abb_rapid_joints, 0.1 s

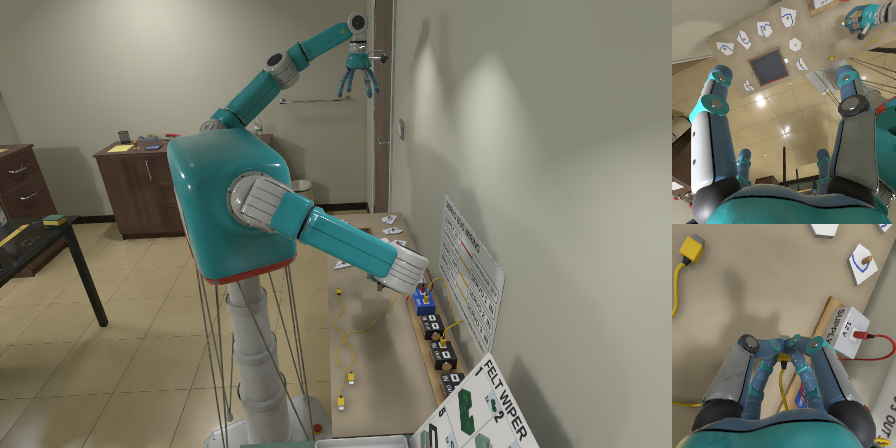R joints 51 43 -83 101 43 -40 120, 431 -100 89, 30 43 -85, 80 -61 -2, 9, tips 0 -5 119, 4 0 118, 0 17 124, -16 0 124. L joints 122 40 -88 39 -64 115 -62, 530 217 651, 0 0 -100, 0 -100 0, 126, tips 0 73 123, 73 0 123, 0 -73 123, -73 0 123. Torso joints 605. Base. Camera -162 -1034 868, 38 81 -45, 90 -44 -4
T_ROB_R: MoveAbsJ [50.9,42.6,-83.4,100.8,42.8,-40.1,120.4], vmax, fine, tool0;
T_ROB_R: g_MoveTo 9.3;
T_ROB_R: Set_thumb [0.0,-5.3,118.9];
T_ROB_R: Set_index [3.8,0.0,118.0];
T_ROB_R: Set_middle [0.0,17.4,123.6];
T_ROB_R: Set_ring [-16.2,0.0,123.9];
T_ROB_L: MoveAbsJ [122.0,39.6,-87.6,38.8,-63.8,115.1,-62.0], vmax, fine, tool0;
T_ROB_L: g_MoveTo 126.1;
T_ROB_L: Set_thumb [0.0,72.7,123.1];
T_ROB_L: Set_index [72.8,0.0,123.1];
T_ROB_L: Set_middle [0.0,-72.8,123.1];
T_ROB_L: Set_ring [-72.8,0.0,123.1];
Set_torso [604.9];
Set_base [0.0,0.0,0.0];

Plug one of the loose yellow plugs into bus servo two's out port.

T_ROB_R: MoveAbsJ [54.5,45.6,-87.4,103.5,44.1,-43.2,114.8], vmax, fine, tool0;
T_ROB_R: g_MoveTo 0.0;
T_ROB_R: Set_thumb [0.0,13.2,104.4];
T_ROB_R: Set_index [-22.0,0.0,94.5];
T_ROB_R: Set_middle [0.0,-23.2,90.0];
T_ROB_R: Set_ring [24.1,0.0,89.4];
T_ROB_L: MoveAbsJ [122.1,39.5,-87.6,38.6,-63.8,115.1,-62.1], vmax, fine, tool0;
